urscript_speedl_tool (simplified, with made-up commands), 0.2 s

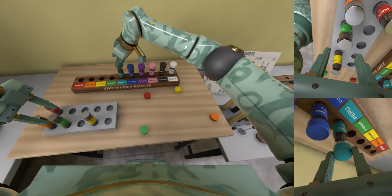R -136 308 420, -48 85 22, -41 0 -91, 36. L -342 313 143, 34 94 5, -10 -1 99, 49. Base. Head 0 56. Camera 452, 0 83 56, 100 0 0

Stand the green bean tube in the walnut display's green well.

right: speedl(in_tool([0.020, -0.008, 0.055, 0.00, 0.00, 0.00]), a=5)
right: rq_move(199)
left: speedl(in_tool([0.055, -0.002, 0.088, 0.00, 0.00, 0.00]), a=5)
left: rq_move(141)
set_base([0.000, 0.000, 0.00])
set_head([0.00, 0.00])
